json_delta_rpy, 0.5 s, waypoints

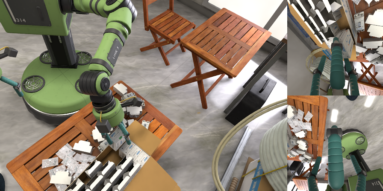R 523 16 750, 0 0 -100, 0 -100 0, 102. L 632 387 673, 29 32 -90, -61 -67 -43, 62. Camera 890 379 1302, -56 12 -82, 5 99 11

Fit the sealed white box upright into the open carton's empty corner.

{"right": {"position": {"x": 0.0, "y": -0.1, "z": 0.1}}, "left": {"position": {"x": -0.1, "y": -1.0, "z": -11.9}, "rotation": {"roll": -0.5, "pitch": -0.3, "yaw": -0.4}, "grip": 0.51}}
